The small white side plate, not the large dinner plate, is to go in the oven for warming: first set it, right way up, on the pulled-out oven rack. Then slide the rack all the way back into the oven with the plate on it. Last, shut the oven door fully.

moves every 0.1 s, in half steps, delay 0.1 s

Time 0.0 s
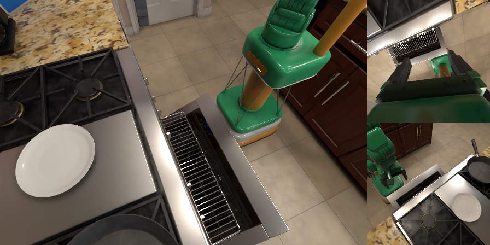C561 R469577385497600497481503598094e525499425

hold
R498502491501496502500
R495506480504490507492
R491512466509484513500
R487518452514476516495
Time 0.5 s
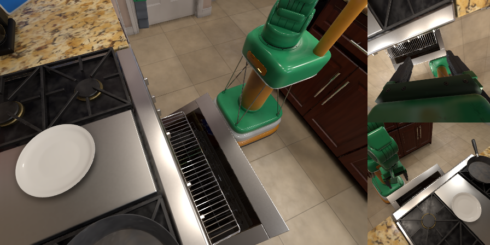C561 R468578382494600499476500597086e526499423

R483520443515472521500
R482520441512472522495
R483520441513472520500
R482518439514472523495
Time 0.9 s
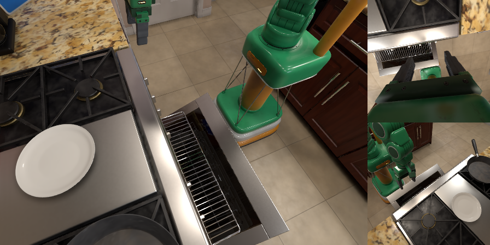C561 R464583370479597507458484589076e528499410

R482518441514472523500
R480518440512470522495
R482520441513470520500
R482520439513472520495
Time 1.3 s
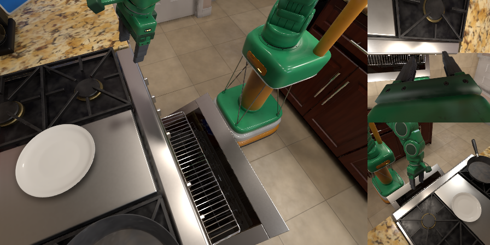C561 R461587357461592511444467576066e531501395

R482518439514472523500
R482514439512470522495
R484516439512470522500
R483518437512470522494
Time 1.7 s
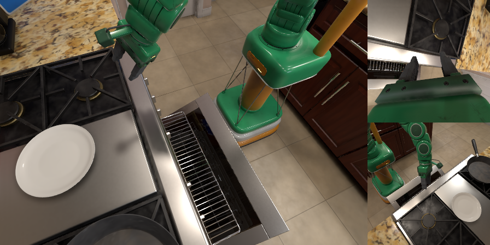C561 R457591343445583511436450559056e535504381

R482518439515472521500
R481516436515472521495
R481514436512470522500
R483514435512470522495
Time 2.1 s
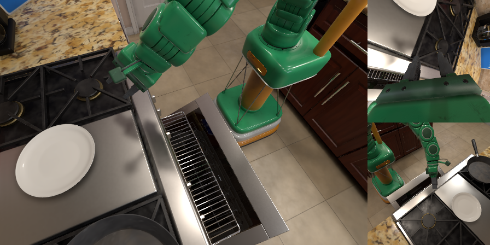C561 R454595329431572507435434538045e539510367

R483516437512470522500
R483518435513470520495
R485516437515470521500
R485514435514470523495
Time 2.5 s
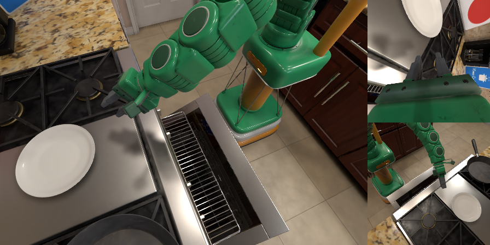C561 R450599315420560498441421517035e544518355

R485516435512470522500
R486518434513470520500
R486514446512476518500
R491508460509482513500
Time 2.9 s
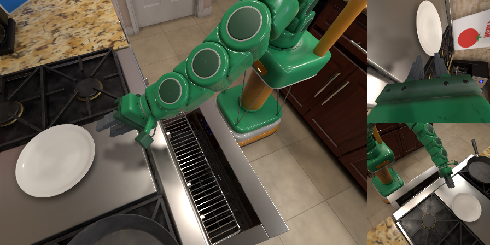C561 R448603302413548486452412496030e548529345

R496502476504488507500
R499498489499494504497
R499498498498498501497
hold
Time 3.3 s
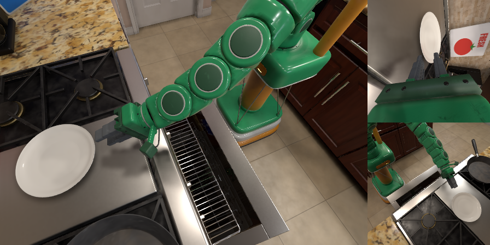C561 R447604297412544481457410491027e549534343

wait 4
R500498500
hold
hold
hold
R493508496
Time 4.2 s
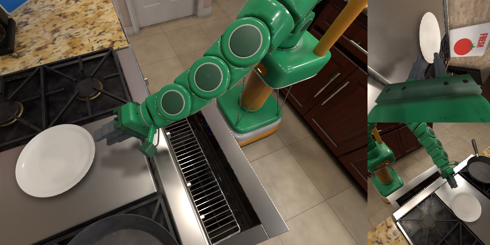C561 R447604297412544481457410491027e549534343

R483520493
R472534490
R464542488
R464538488
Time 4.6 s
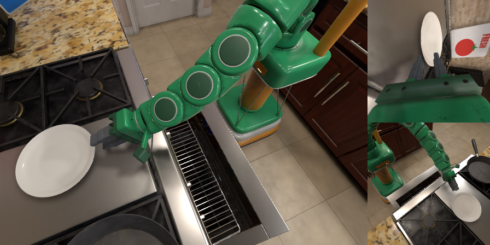C561 R442609295412544482457410491027e545538342

R467522491
R471510492
R474506495
R482504497
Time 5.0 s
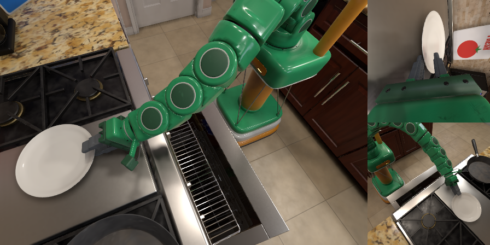C561 R435613293412544482457410491027e537544341

R490502499
hold
R498498499
hold
R500498500500500500473
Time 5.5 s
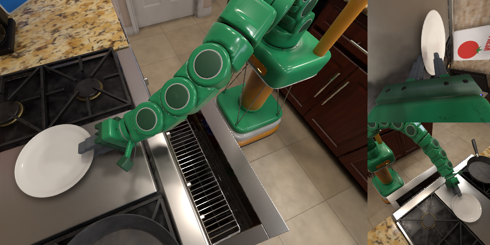C561 R433614293412544481457410491027e534545342

R498498499
hold
hold
hold
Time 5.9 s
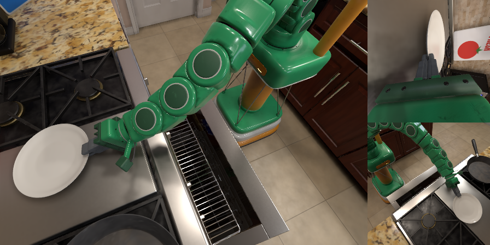C561 R433614293412544481457410491004e534545342

hold
hold
hold
R498496499
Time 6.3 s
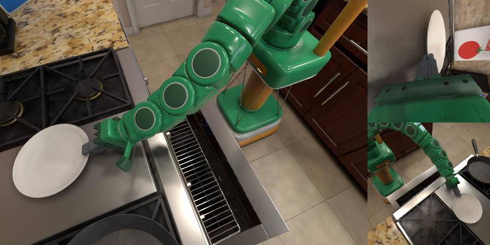C561 R433614293413545481456411491004e533545342

hold
R498496499
R502486501
R506476502
